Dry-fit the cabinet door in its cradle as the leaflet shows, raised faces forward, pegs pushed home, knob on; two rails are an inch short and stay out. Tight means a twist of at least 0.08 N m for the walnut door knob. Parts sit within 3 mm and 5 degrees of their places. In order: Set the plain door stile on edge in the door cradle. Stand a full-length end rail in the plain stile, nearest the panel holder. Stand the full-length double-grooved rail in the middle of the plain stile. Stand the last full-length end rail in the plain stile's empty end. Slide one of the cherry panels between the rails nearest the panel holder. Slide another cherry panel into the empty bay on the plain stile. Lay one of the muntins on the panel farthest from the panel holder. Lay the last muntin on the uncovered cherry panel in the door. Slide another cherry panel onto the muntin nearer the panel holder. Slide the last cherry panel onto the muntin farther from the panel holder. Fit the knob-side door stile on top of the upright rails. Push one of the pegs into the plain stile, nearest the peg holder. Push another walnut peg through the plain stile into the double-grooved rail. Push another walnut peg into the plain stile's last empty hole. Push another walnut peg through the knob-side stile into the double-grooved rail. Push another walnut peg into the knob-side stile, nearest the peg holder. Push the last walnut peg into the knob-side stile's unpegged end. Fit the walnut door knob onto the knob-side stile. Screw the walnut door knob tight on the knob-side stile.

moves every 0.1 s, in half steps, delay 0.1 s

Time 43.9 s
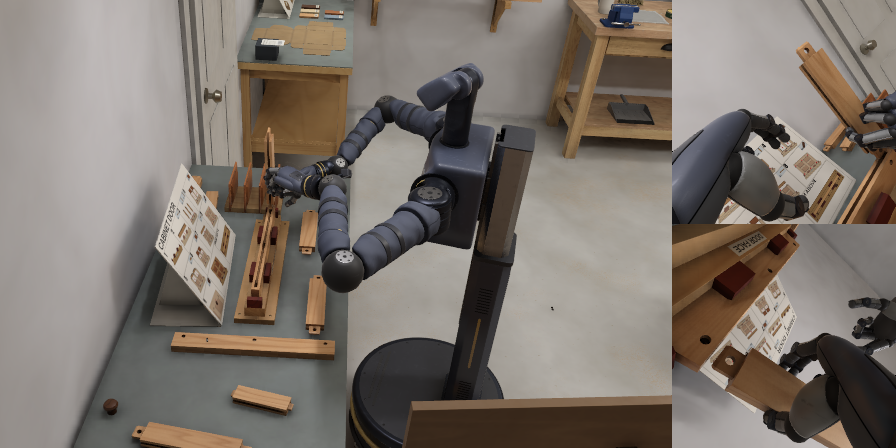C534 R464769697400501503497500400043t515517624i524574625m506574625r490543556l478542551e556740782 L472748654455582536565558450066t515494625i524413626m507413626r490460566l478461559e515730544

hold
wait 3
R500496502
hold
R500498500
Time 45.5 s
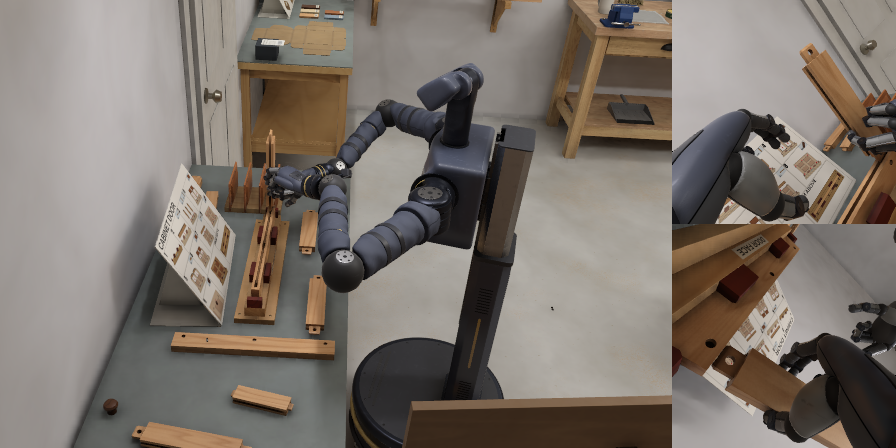C534 R464771696400498500500500400043t515517624i524574625m506574625r490543556l478542551e557744781 L472748654455582536565558450066t515494625i524413626m507413626r490460566l478461559e515730544

R500508500
R502508500
R502510500
R500510500
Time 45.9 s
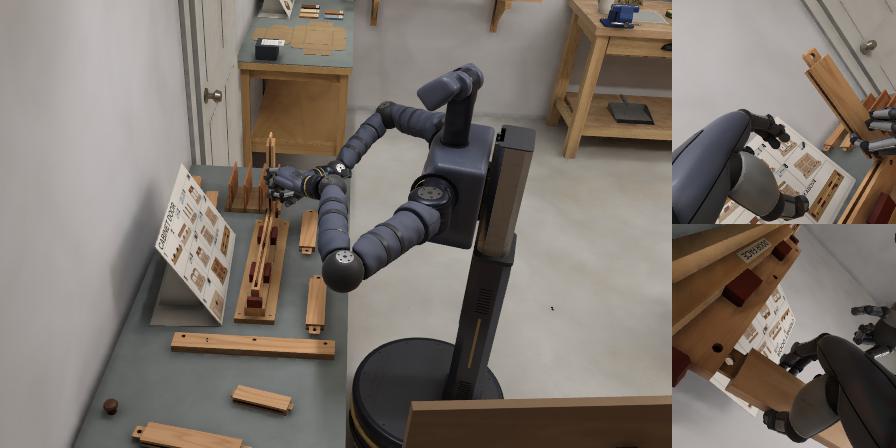C534 R464773696400498500500500400043t515517624i524574625m506574625r490543556l478542551e557746781 L472748654455582536565558450066t515494625i524413626m507413626r490460566l478461559e515730544

R500510500
R500510500
R500510500
R500510500
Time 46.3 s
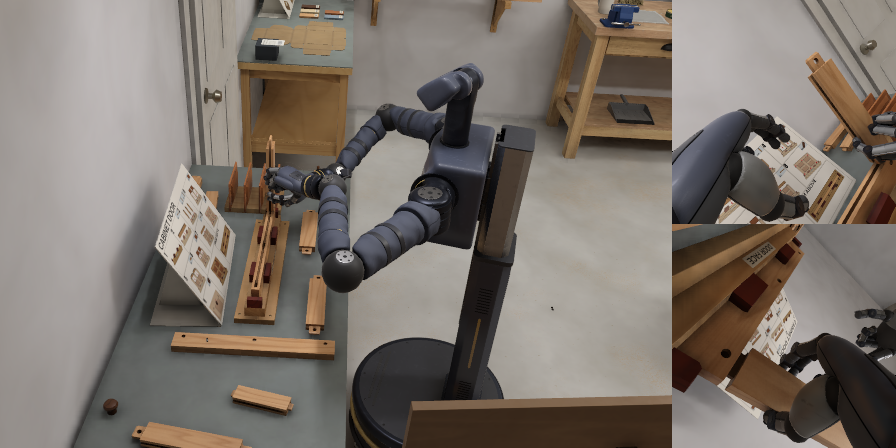C534 R464775696400498500500500400043t515517624i524574625m506574625r490543556l478542551e558748781 L472748654455582536565558450066t515494625i524413626m507413626r490460566l478461559e515730544

R500510500
R500510500
R500510500
R502510500
